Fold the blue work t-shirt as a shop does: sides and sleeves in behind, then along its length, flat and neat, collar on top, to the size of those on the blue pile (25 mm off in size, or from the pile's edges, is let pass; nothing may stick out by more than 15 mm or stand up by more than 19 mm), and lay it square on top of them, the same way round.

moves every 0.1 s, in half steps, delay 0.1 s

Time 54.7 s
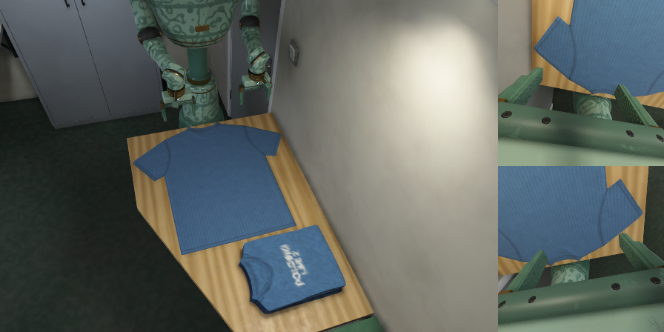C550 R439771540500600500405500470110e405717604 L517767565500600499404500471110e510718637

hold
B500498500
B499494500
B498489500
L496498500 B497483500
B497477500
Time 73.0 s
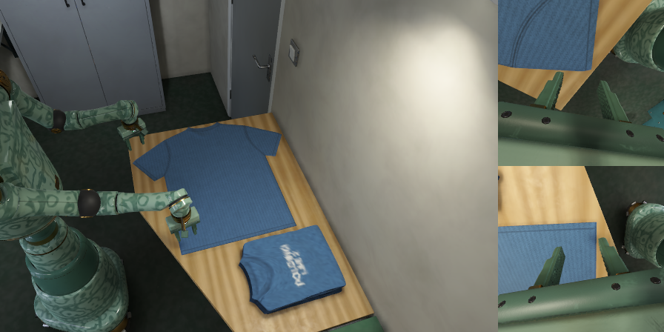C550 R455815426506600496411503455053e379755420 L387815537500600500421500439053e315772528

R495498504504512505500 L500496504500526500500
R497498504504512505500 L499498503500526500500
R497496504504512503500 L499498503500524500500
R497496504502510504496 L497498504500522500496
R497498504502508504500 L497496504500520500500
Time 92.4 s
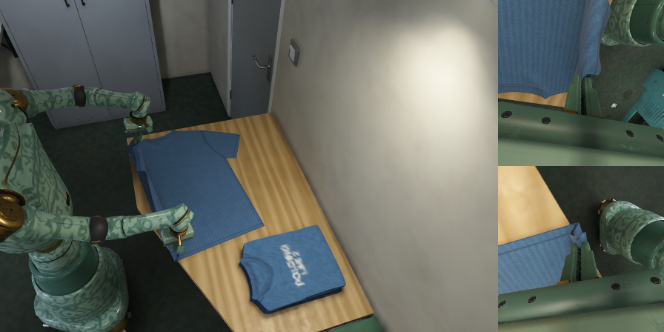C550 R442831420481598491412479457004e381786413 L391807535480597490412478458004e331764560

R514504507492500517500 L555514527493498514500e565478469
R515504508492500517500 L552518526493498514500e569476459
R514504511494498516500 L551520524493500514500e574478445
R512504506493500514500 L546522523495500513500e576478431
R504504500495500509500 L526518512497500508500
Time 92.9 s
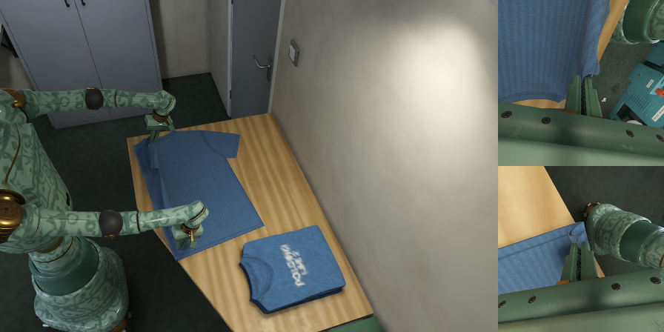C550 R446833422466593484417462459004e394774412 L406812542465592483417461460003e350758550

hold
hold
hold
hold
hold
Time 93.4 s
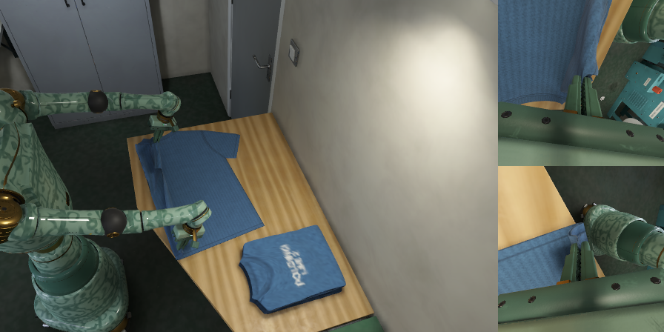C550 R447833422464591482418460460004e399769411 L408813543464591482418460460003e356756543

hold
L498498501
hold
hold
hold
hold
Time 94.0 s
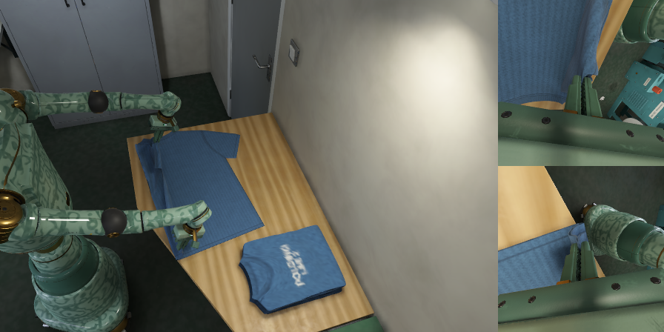C550 R447833422464591482418459460004e399769411 L408813543463591482418459460003e356756543

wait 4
R496498497 L497500499 B501500500
R492498497 L492500497 B503500500
R488500497 L489498496 B505500500
R484500494 L484498494 B508500500
R478500491 L479500492 B511500500
R476500491 L476500491 B513500500
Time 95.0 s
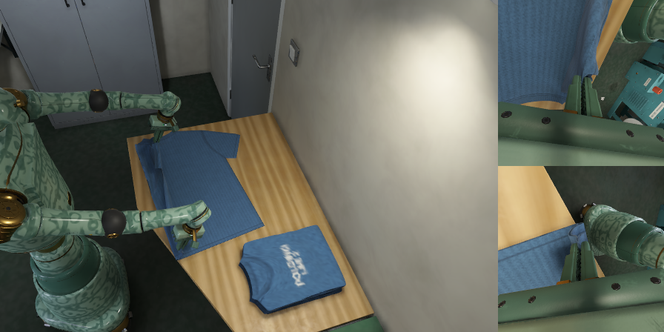C550 R446833422464592483418460460004e397773412 L408813543464592483418460460003e355758547

R473500490 L474498492 B514500500
R471500490 L472498491 B514500500
R471500490 L471500490 B514500499
R473498489 L473500489 B514500499
R476500491 L475500490 B514500500
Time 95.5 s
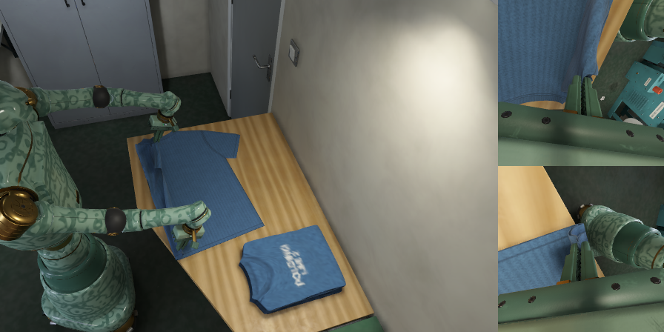C550 R446833422464592483418460460004e395781419 L408813543464592483417460460003e355760556

R479500492 L479498492 B512500500
R481500493 L481498493 B510500500
R484498494 L484498494 B507500500
R489498496 L490498498 B504500500
hold
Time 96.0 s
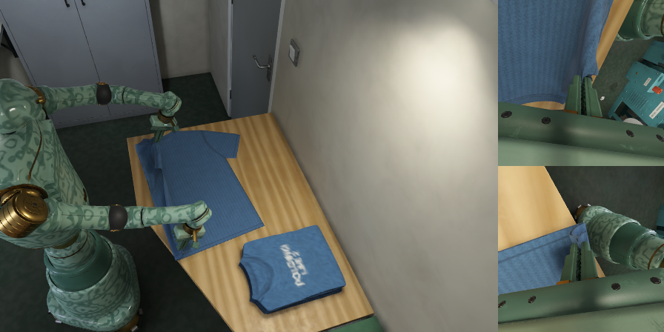C550 R447833422464592483418460460004e395784424 L408813543464592482418460460003e356760561

hold
hold
hold
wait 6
R503502501 L514512507501500497500
R506506504499500503500 L531524514503500496500
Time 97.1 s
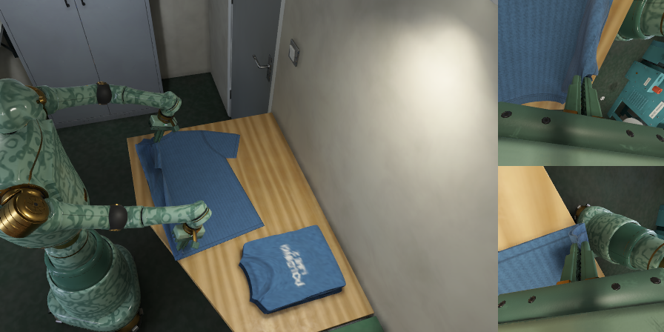C550 R447833422464591483418460460004e395784424 L409813544464592482418460460003e356760562

R508510503498500505500 L534532515503500496500
R508510503497500504500 L532532516504500494500
R506508504499500503500 L528532513503500492500
R504508503499500503500 L524534513503500492500
R504510503499500503500 L520538510506500493500
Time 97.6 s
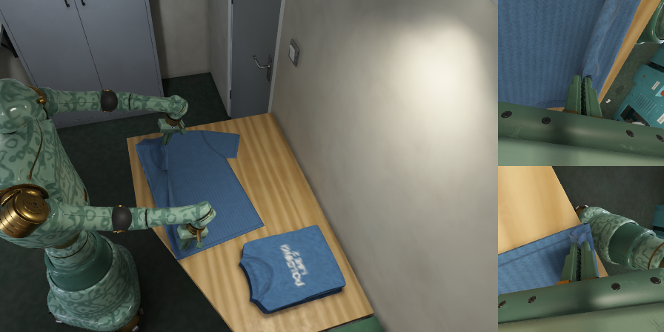C550 R449836423460590481419456461004e399782422 L417822548468593484416464459004e362764554

R504510503497500504500 L520538510506500493500
R503510501498500505500 L519540508504502494500
R503512501 L516540506504500494500
R503512501499500503500 L512540506504500494500
R500510500499500503500 L507540506503500492500
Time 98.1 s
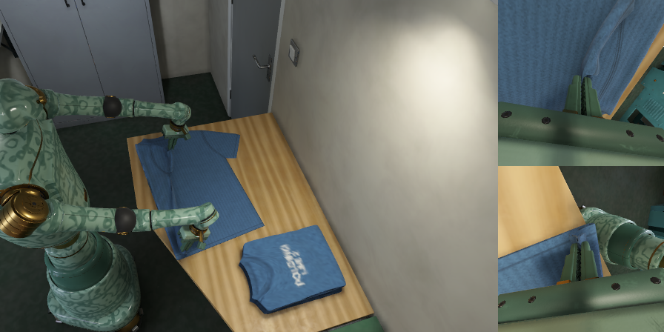C550 R450839423457588479421453462004e403780419 L422833550472595487414469458004e366766547

R498512501499500503500 L506542504503500492500
R500512500499500503500 L504540503504500494500
R499506498499500503500 L501524502
hold
R498500501
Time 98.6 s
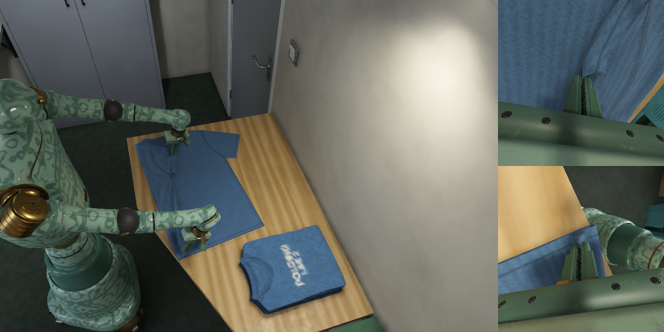C550 R450842423455587478422450462004e406778417 L423842551476597489413474458004e368768544

hold
L499500498
R499500498501500497500 L499500498502500499500
R499498498506500488500 L500500500504500494500
R500496500510500480511 L500498500506500488511
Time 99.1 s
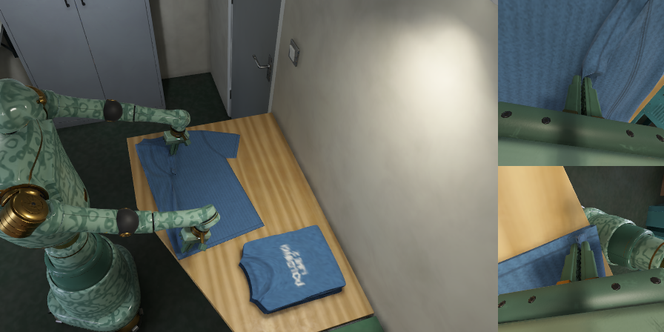C550 R450842423457588479421452462004e406778417 L423842550477597490413475458004e367768544

R503498501510500475500 L502498504507500486500
R508500503512500474516 L507498506507500486507
R509500505512500474500 L511498504507500486500
R508498503511500473507e459536479 L508498503505500487508
R506496504513500472500 L506498504505500487500
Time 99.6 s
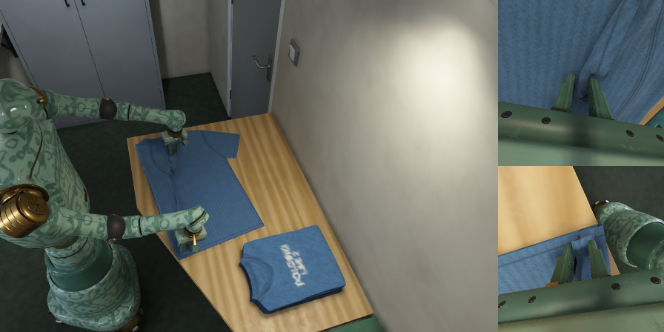C550 R452841424479597490412477458030e393789417 L425841551490599496410489457030e360772549

R505496502514500473507 L506498504507500486507
R508498503512500479500 L508498503506500488500
R508498503508500483508 L508496503505500491507
R508498503505500491500 L508498503
R505500502 L506500504
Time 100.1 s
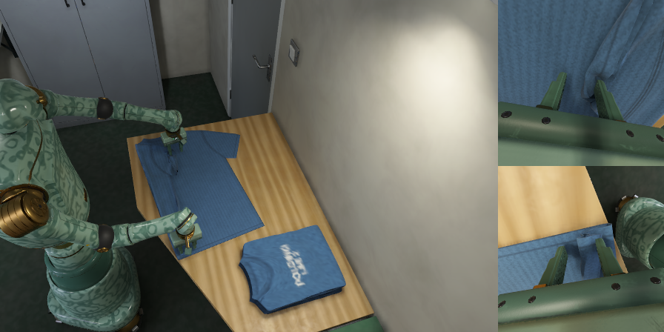C550 R454841425499600499410499456045e384796411 L427841552500600500410500457044e355773552

hold
R501500502
hold
hold
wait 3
R505500502 L504500503
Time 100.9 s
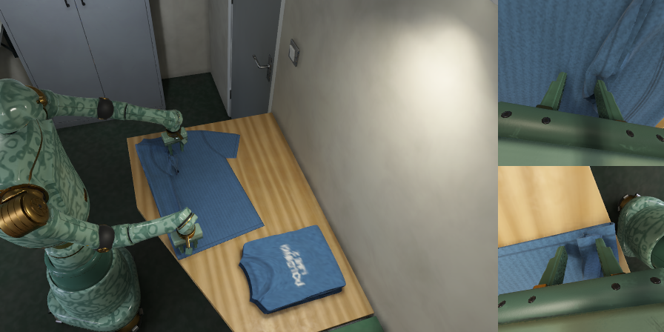C550 R454841426499600500410499457045e384796410 L428841553500600500410500457044e356773552

R511500504 L510500506
R516500506 L515500508
R517500508 L517498508
R518498509 L519500508
R519498508 L520500510
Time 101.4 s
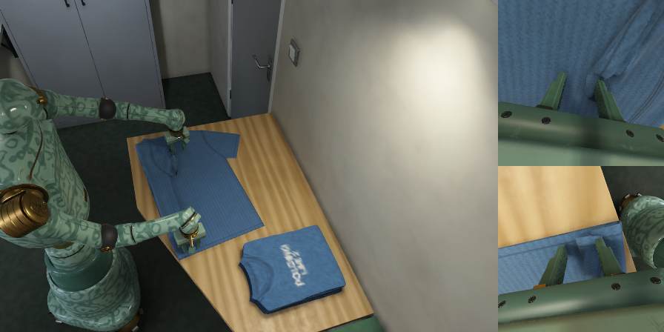C550 R458841427499600500410499457045e388794410 L431841554500600500410500457044e359772550

R519500508 L519500508
R518500509 L518500509
R515500508 L515498508
R512500506 L512498506
R508498503
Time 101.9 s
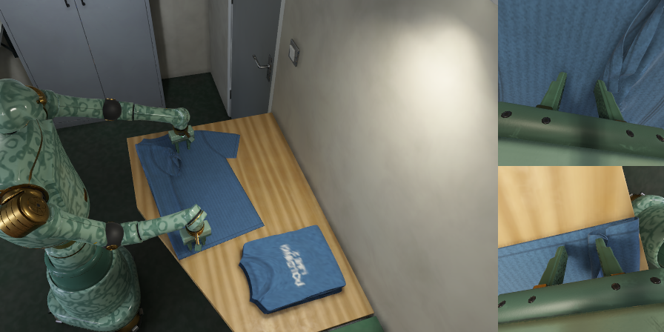C550 R462841429499600500410499456045e393791411 L436841557500600500410500457044e366768545

L501500502
hold
hold
hold
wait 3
R504500503502500495500 L505498502502500495500
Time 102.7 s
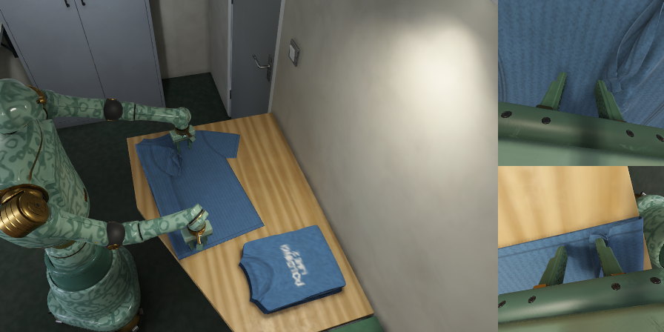C550 R464841430499600500410499457045e394791411 L437841557500600500410500457044e368767544

R510498506504500489500e495506485 L511496504505500491500
R514498507505500487500 L514496507506498488500
R517498508507500486500 L516498510507498486500
R519498507508500485500 L516498510508500485500
R517496508508500485500 L518496509508500485500
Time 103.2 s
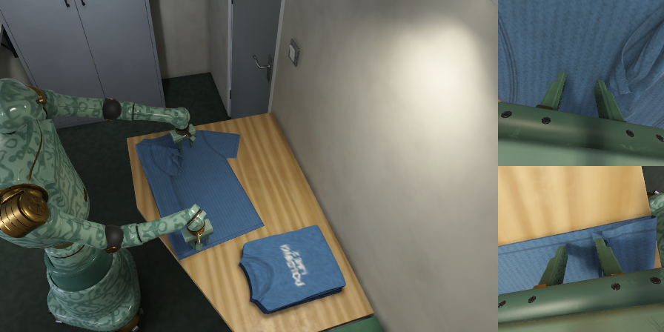C550 R467841431508600503410509457045e393792408 L440841558508600504411509456044e365768546

R514496507507500486500 L514496507507500486500
R512496506506500488500 L511498504506500488500
R506498504504500494500 L506498504
R503500501501500497500 L503498501501500497500
hold
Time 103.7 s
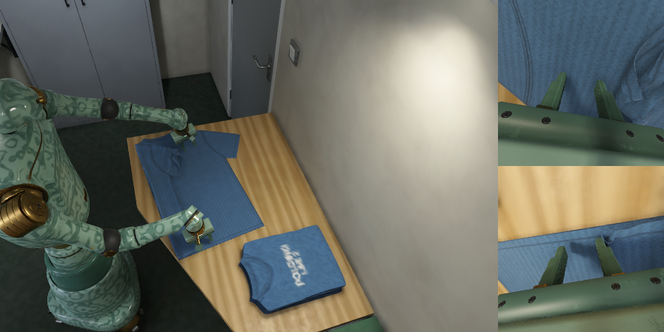C550 R470840433519598509412521458045e391793405 L443840560519598509412521457044e363770548

hold
hold
hold
R500486500 L498486501498500501500
R501470502 L495470504
R499458507499500503500 L492458506499500503500
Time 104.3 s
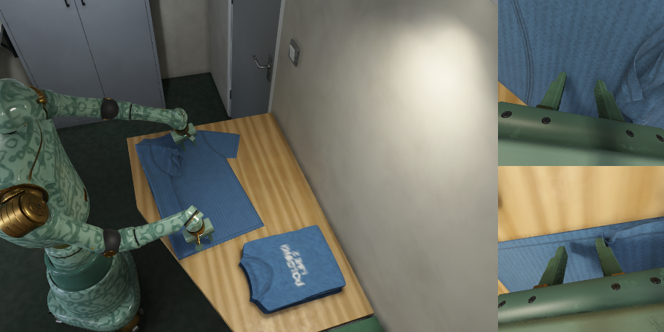C550 R470839433519598509412521458045e391793405 L443840560519598509412521457044e362770549

R499454512498500505500 L486452504
R500452518 L481448507497502504500
R496450524497500504500 L473446508
R492448530497500504500 L465444510498500505500
R489452534 L458446513498500505500
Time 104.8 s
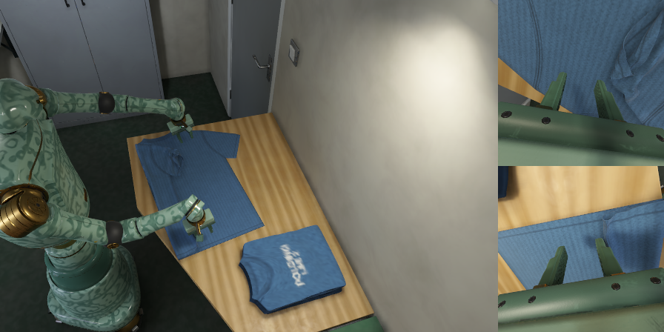C550 R470827437516598508411518457045e393790413 L439827562517598508411519457044e357767556

R488456536499500503500e505482535 L456450514497500504500
R487460539498500505500 L453454513497500504500
R488466536 L455460512498500505500
R489474532499500503500 L460470510
R493484519 L478482504497500504500
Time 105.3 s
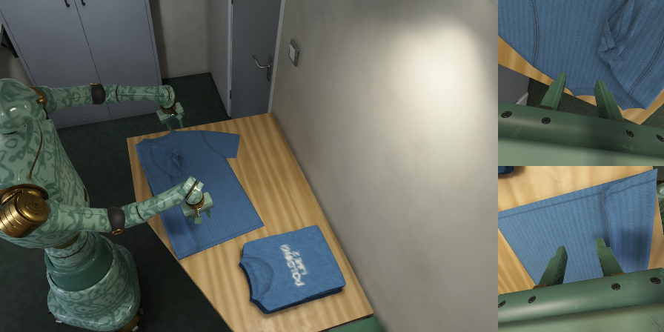C550 R467816447513599506411515457045e394785423 L427814566514599507411515457044e347764565

hold
hold
hold
L498510487501500497516
L501520475
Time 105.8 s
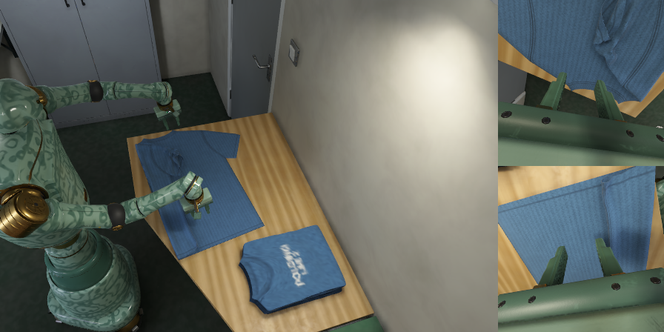C550 R467814449513599506411514457045e394784425 L425811567512599506411514457044e345763567

L503526465501500497500
L505530460503500496500
L504536461502500495500
L504540463502500495500
L503544465502502495500
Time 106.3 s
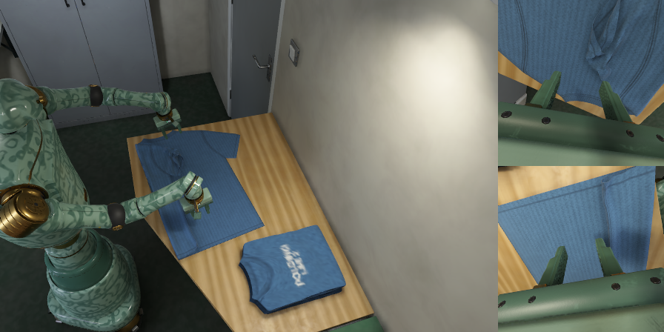C550 R467814449513599506411514457045e394784425 L426819558516598507411517457060e345767564

L503544470504502494500
L503546474504500494500
L504544480502500495500
L502542486502500495500
L502540490
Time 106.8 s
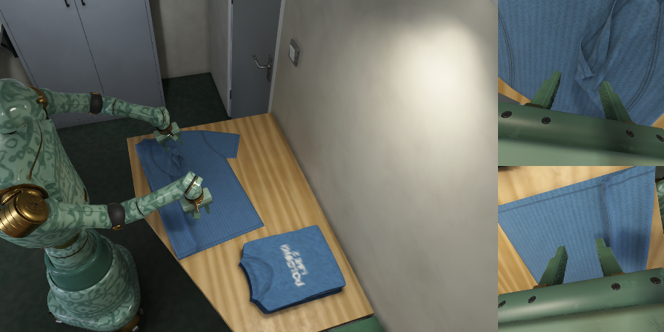C550 R466814449513599506411514457045e394784425 L427831550520597510412523458060e344774560

L501536493503500496500
L501528497503500496500
L504516500
L511504504
L515498508
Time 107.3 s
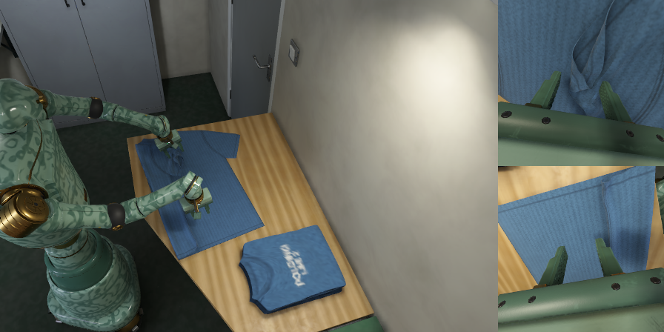C550 R466814449513599506411514457045e394784425 L428840549523597511413526458060e344777557

L518498509
L520500510
L522500509
L523498511
L524498513
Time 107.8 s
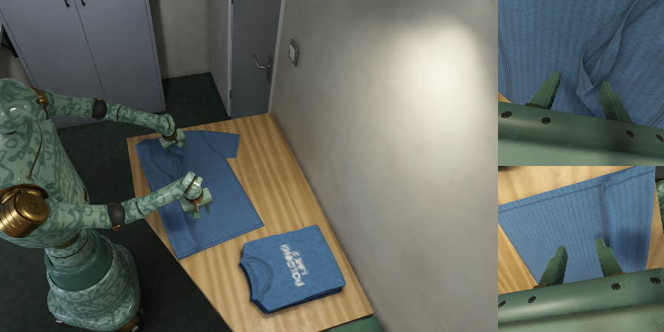C550 R467814449513599506411514457045e394784425 L433840551523597511413525458060e349776554

L524498513
L526500512
L526498512
L526500512
L524500513
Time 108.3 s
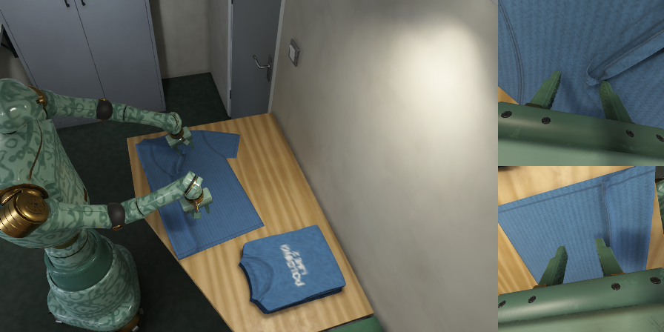C550 R467814449513599506411514457045e394784425 L440840555523597511413525458060e356774551

L521500512
L521498512
L519498508
L517498508
L512500506
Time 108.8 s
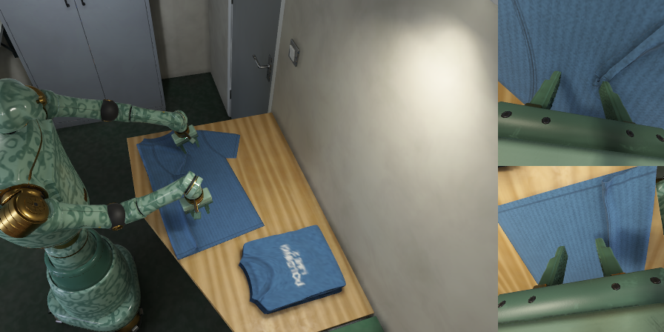C550 R466814449513599506411514457045e394784425 L446840558523597511413525459060e363771547

L507498506
L503498501
hold
hold
hold
R500502500498498501496 L496488502498498501480
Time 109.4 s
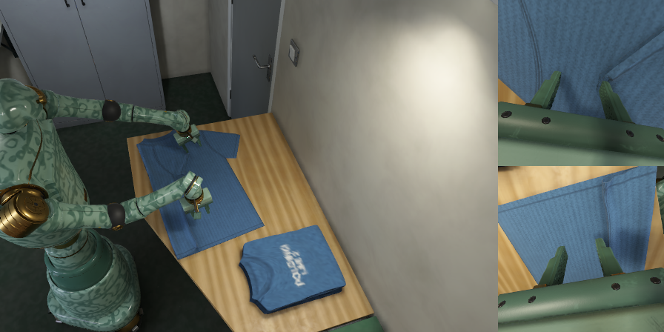C550 R467814449513599506411514457045e394784425 L448840559523597511413526459060e365770545

R503504501499498503500 L495476503497496504500
R506506499497496504500 L493468503496496506500
R506508499498496505500 L492466506495496509500
R506510499498494505500 L485464511494494510500
R508510498498494505500 L480464514494494510500
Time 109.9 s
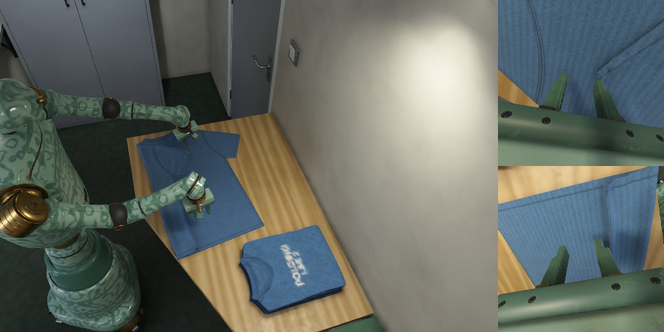C550 R468816449510599505412511455041e396782425 L447834560519598509413521455040e365768547

R509510500497494504500 L475466516494494510500
R509512500497494504500 L469468519494492512500
R509510500496494506500 L465472523494492512500
R506510499496494506500 L461476525494494510500
R506510499498494505500 L460480528494494510500
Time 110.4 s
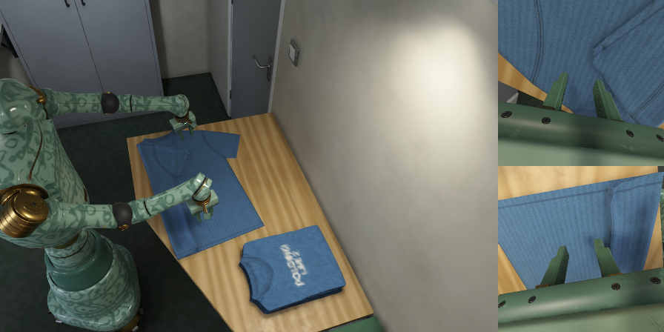C550 R470819449504600502414505449041e401779423 L440826565509599505415510449040e363765552

R506510499499494503500 L460484528494494510500
R506506499499496503500 L463486524495496509500
R504504498499496503500 L467490520496498506500
R502502499 L481494511497498504500
L493498503
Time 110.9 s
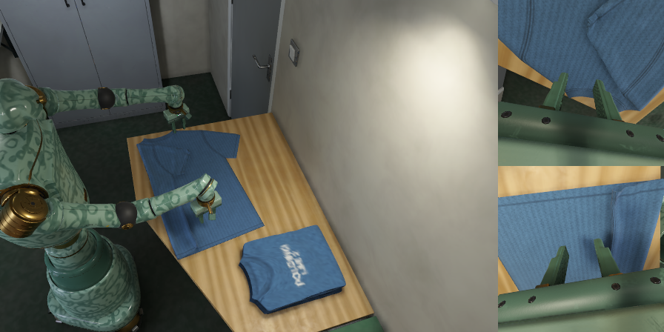C550 R472821449500600500416500445041e405776422 L430822572501600500417501445040e357764558

hold
hold
hold
B502501499
B505501498
R500500500498500501500 B508502497
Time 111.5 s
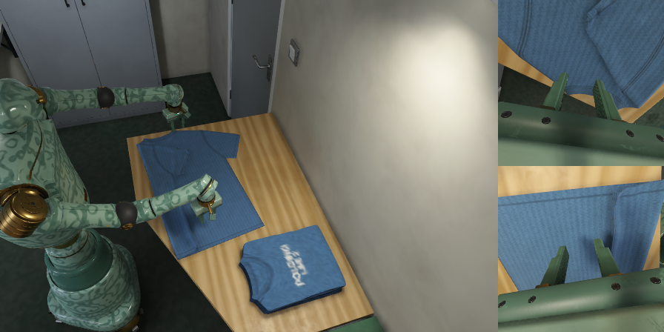C550 R472821449500600501417501445041e405776422 L429821572501600500417500445040e357764559

B510503496
B512503495
B515504495
B517505494
B519505493
